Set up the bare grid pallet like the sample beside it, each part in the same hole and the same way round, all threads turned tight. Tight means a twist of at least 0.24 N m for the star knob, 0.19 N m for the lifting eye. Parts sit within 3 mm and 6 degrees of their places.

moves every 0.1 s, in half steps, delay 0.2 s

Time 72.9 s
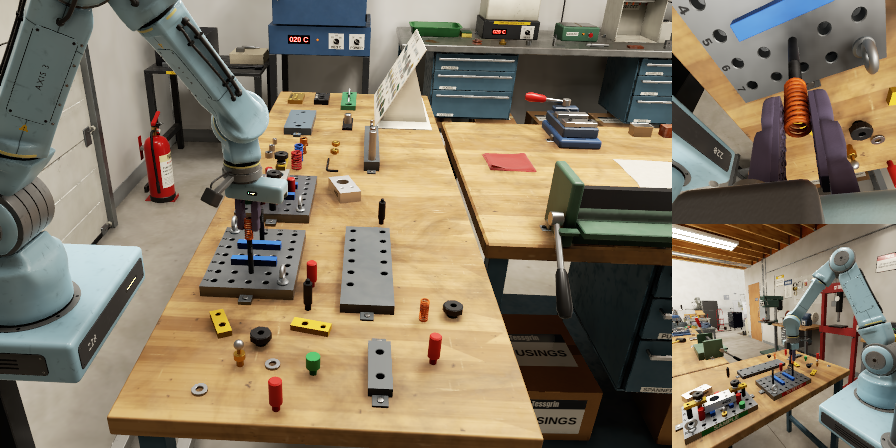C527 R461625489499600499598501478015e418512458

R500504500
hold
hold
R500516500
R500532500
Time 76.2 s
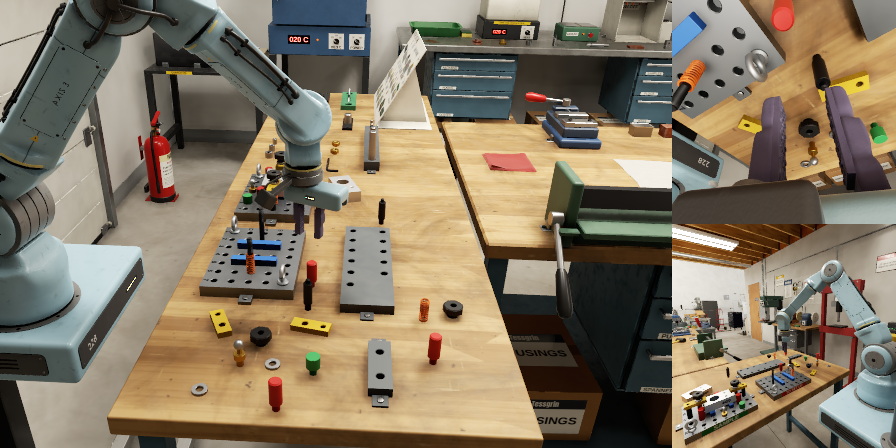C527 R490622480499600500591501458026e430520454

R601522468501512499500
R599526467501514499500
R599530467500514500500
R598536468499514499500
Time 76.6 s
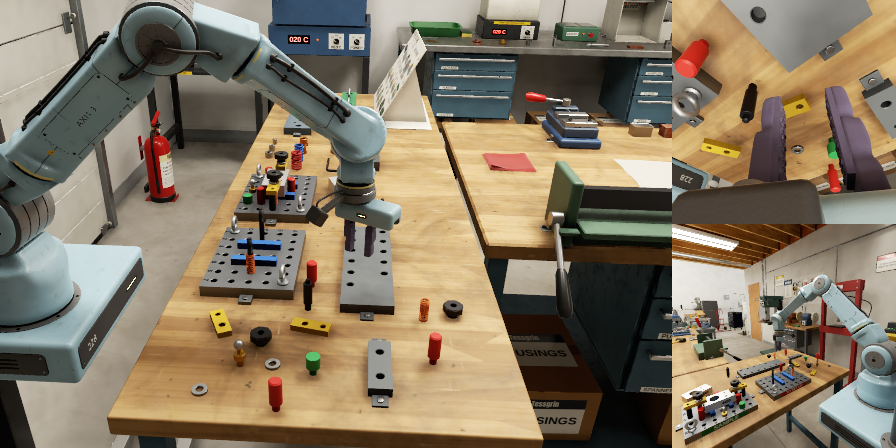C527 R512626472499600500586501449026e444532451

R597540470500516497500
R581544475501518499500
R559548481501518499500
R535540489499514499500
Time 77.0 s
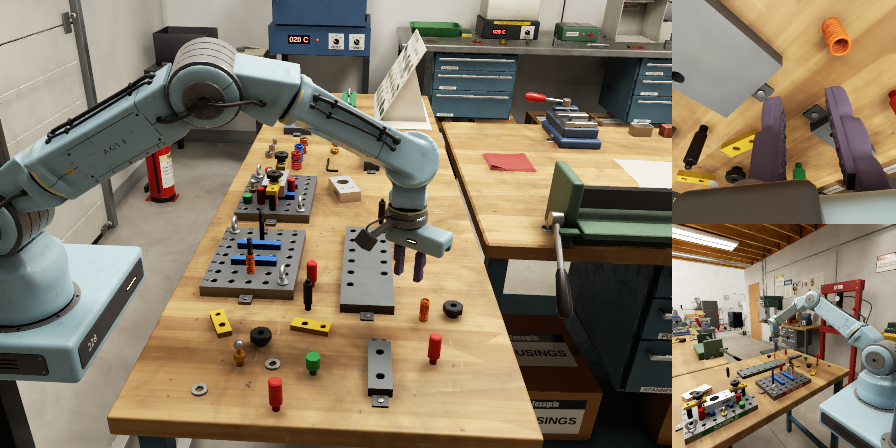C527 R533633465499600501580501440026e458549451

R514518497499508499500
hold
hold
hold
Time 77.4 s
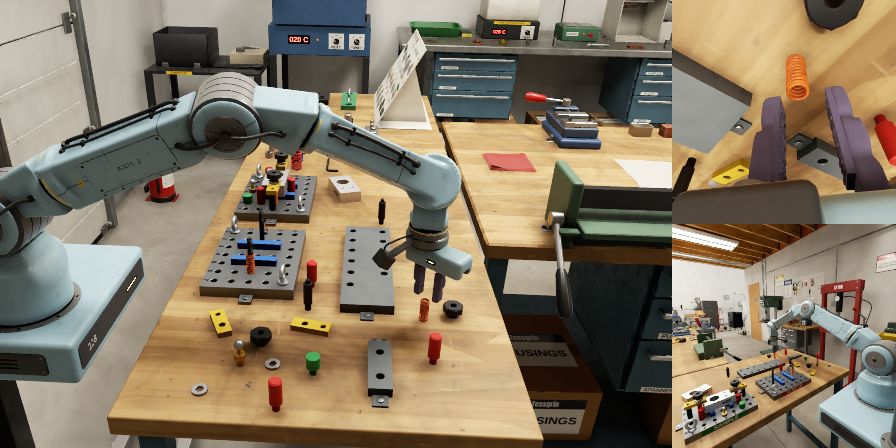C527 R540640463500600500574501433026e464561452

R500508500
R499518501501500499500
R500526500
R500528500
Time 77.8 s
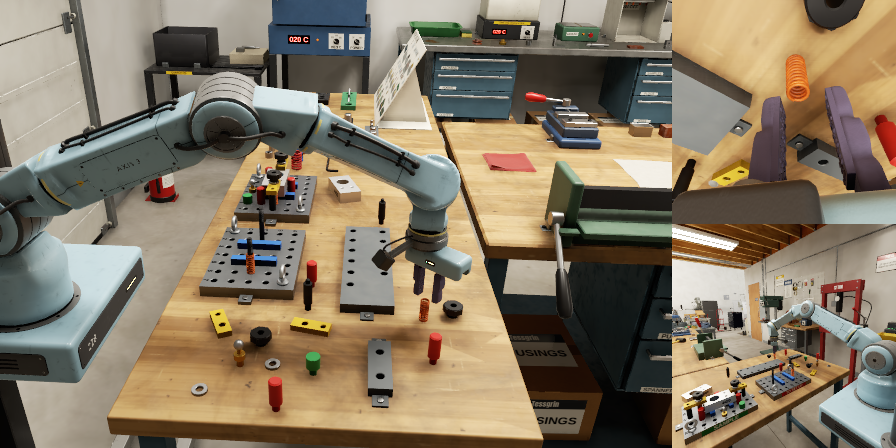C527 R540641463500600500574500433026e464561452

R500526500
R500520500
hold
hold
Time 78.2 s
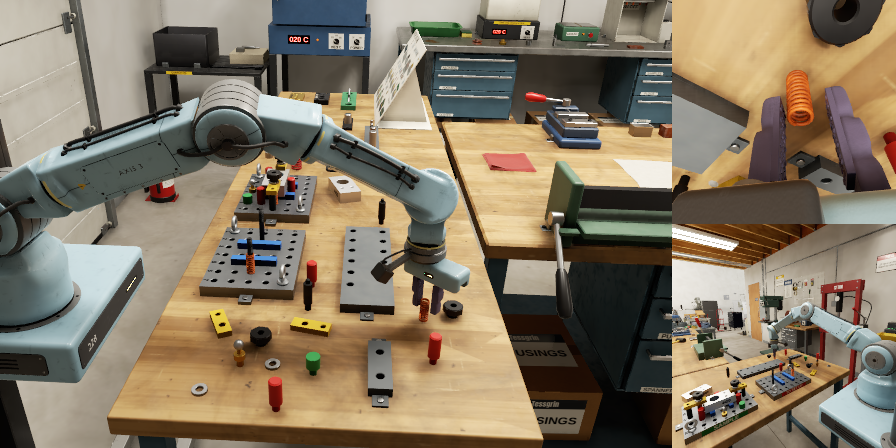C527 R540647463500600501574500433026e465563451

R500500500
hold
R500500500500500500486
R500500500
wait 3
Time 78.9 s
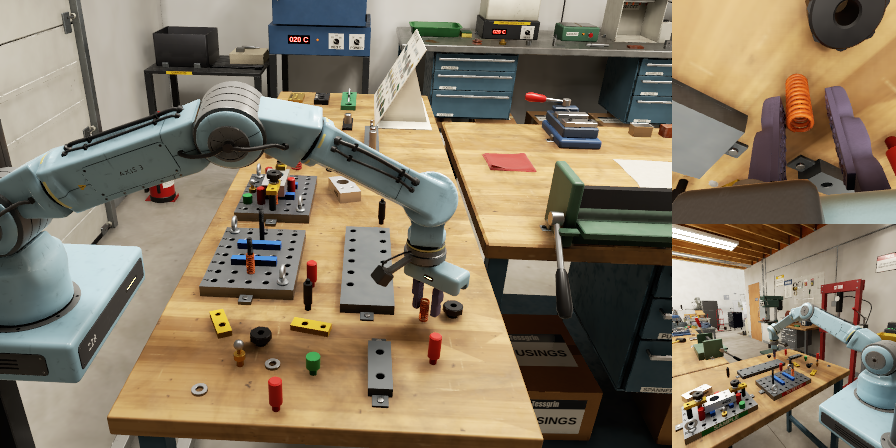C527 R540647463500600501574500433026e465564451

hold
hold
hold
R499496501501500501495
R489478509
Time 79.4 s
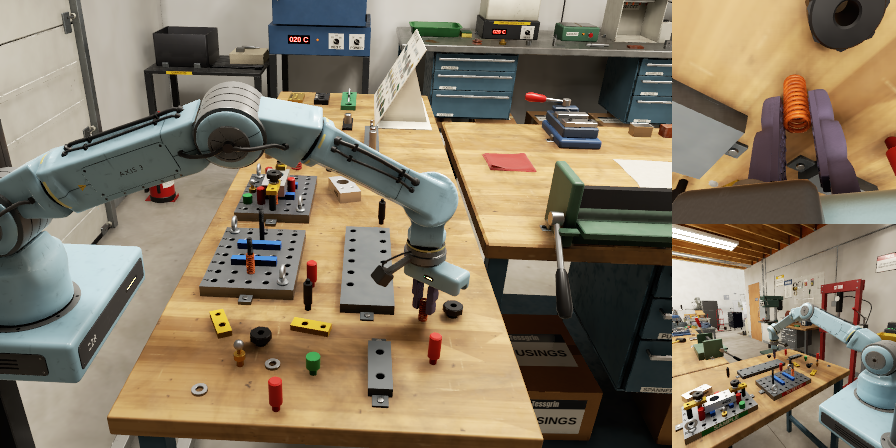C527 R540647463500600501574500433016e465564451

R475460518
R453448536e466432504
R432446552
R421450558
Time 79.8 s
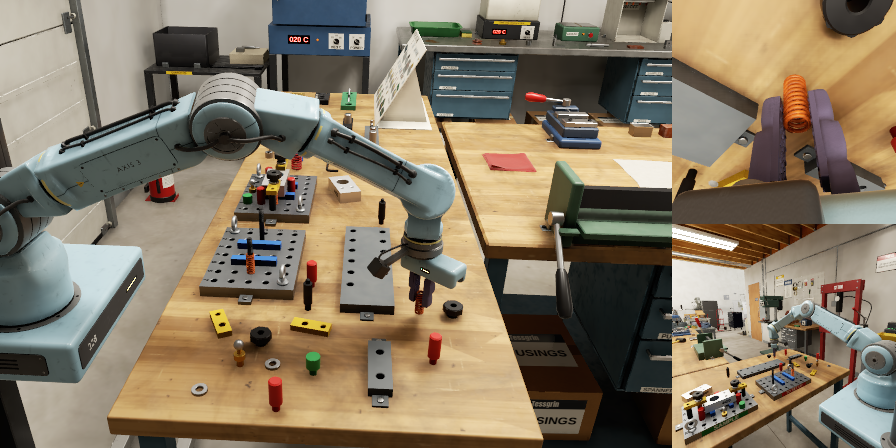C527 R537643465500600502574501433015e463559451

R417456562
R419462564
R417464565
R416466564
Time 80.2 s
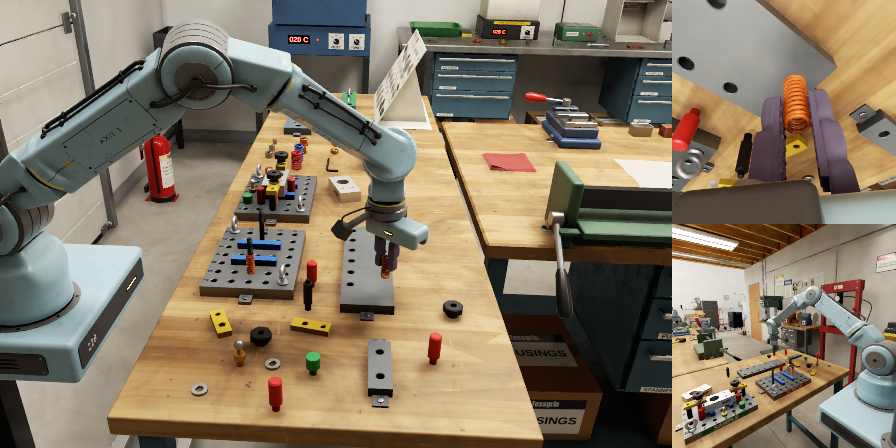C527 R521633477500600501574501433015e453542455

R414470562
R416472564
R413472567
R414476565
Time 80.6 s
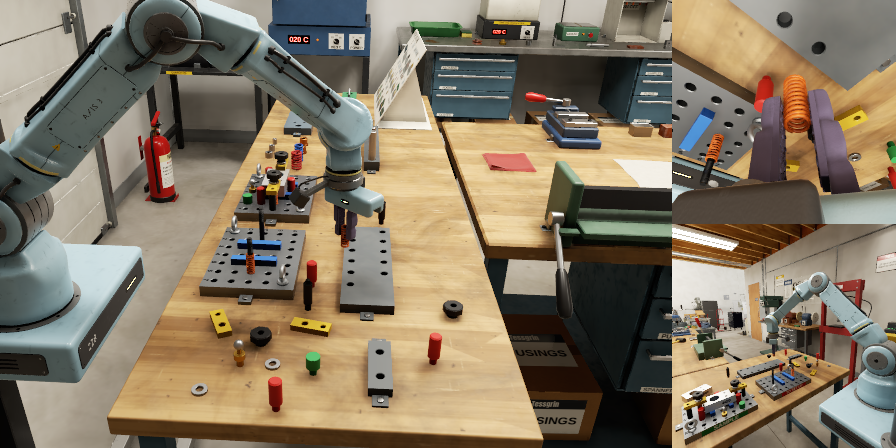C527 R500625492500600501574501433015e438526463

R414478565
R413482567
R414486565
R417494562
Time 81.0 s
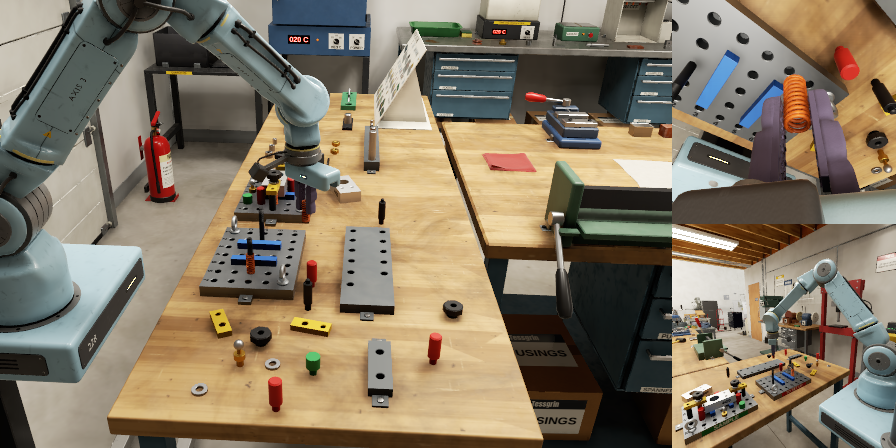C527 R484620505500600501574501433015e430520468

R425502556
R448514541
R471520522
R489514509
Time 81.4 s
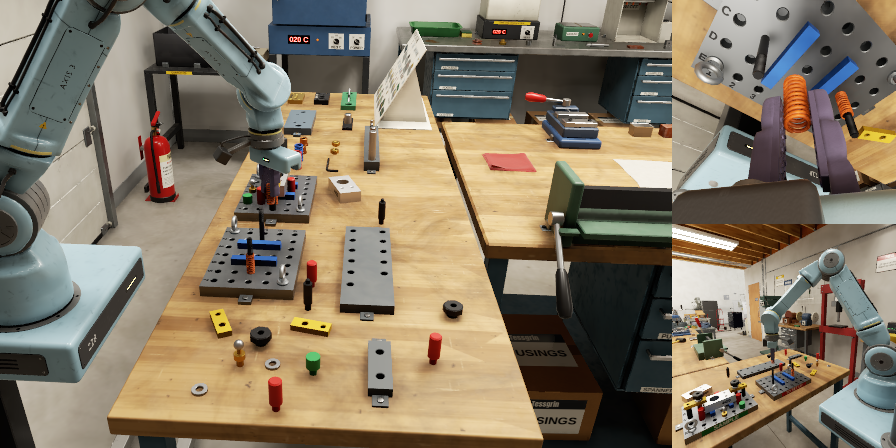C527 R466618518500600501574501433015e421515474

hold
hold
hold
R500502500
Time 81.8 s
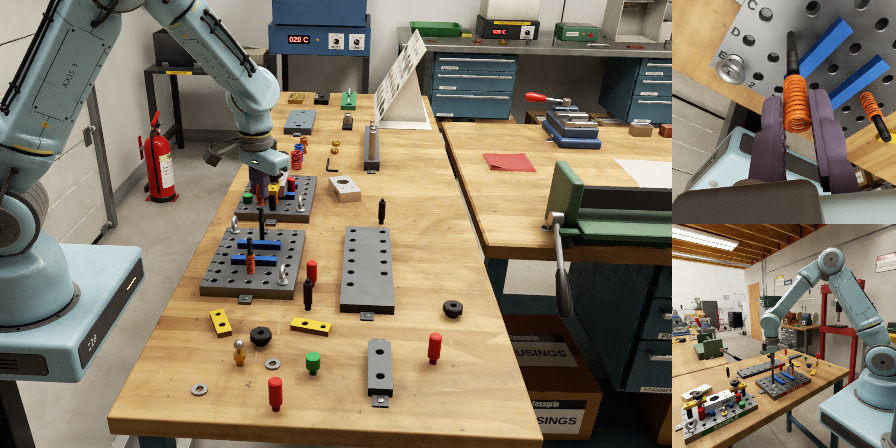C527 R462621521500600501574501433015e421516476

R499506501503500497500
R499510501
R500508500
R501508501
R500508500
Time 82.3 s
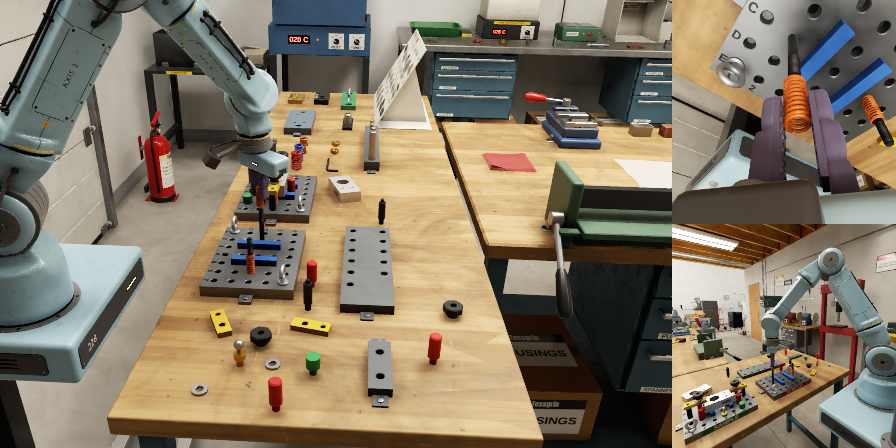C527 R462622522501600502574501433015e421516476

R500510500
R500508500
R500506500
hold
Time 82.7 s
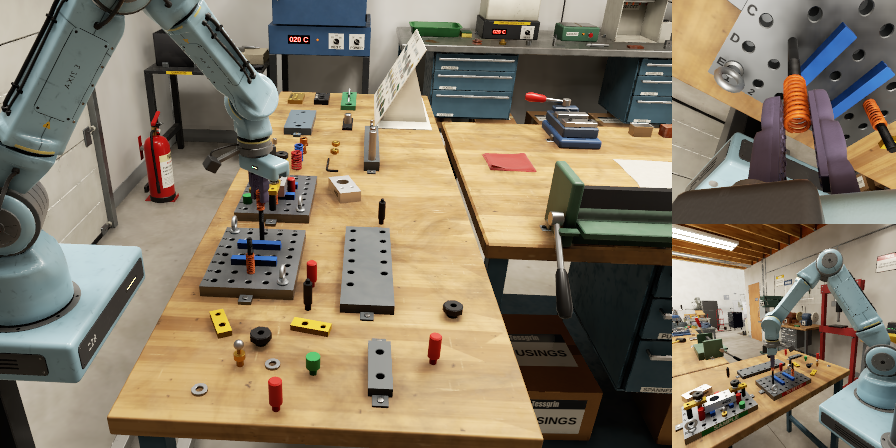C527 R462624522501600502574501433015e422517477

hold
hold
R500516500
R500532500503500500500
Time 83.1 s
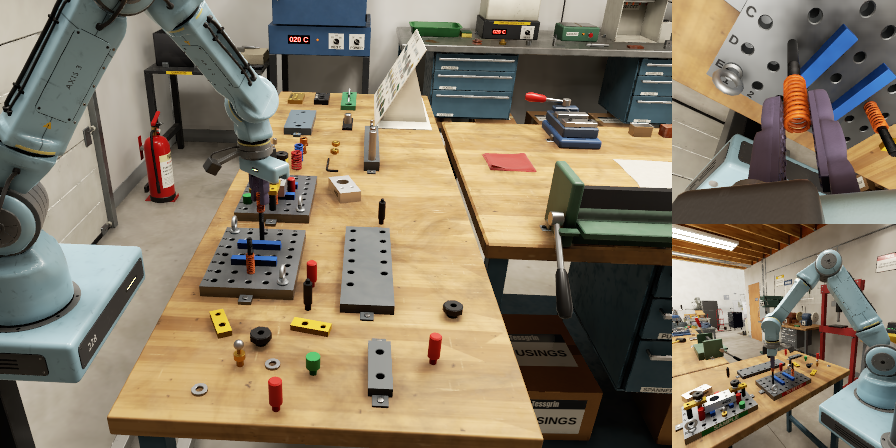C527 R462625522501600502574501433015e422517477

R500544500
R500546500
R499546501
R500544500
